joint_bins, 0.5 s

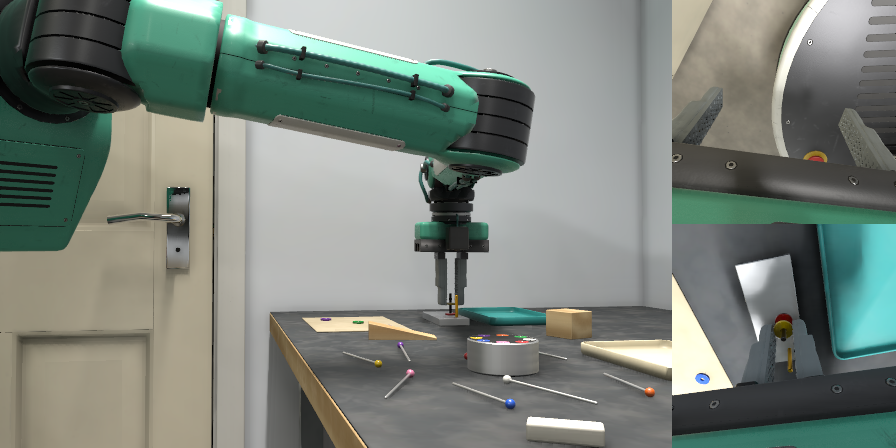R joints 79 37 -82 77 -99 89 -8, 697 -254 891, 0 1 -100, 73 -68 -1, 17. L joints -44 11 -9 94 0 -43 2, 84 263 405, 9 0 -100, -21 -98 -2, 110. Torso joints 609. Camera -268 -837 979, 76 65 3, 65 -76 0

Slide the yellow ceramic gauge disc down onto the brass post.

130 129 129 129 129 131 129 26 128 128 128 128 128 128 128 255 128
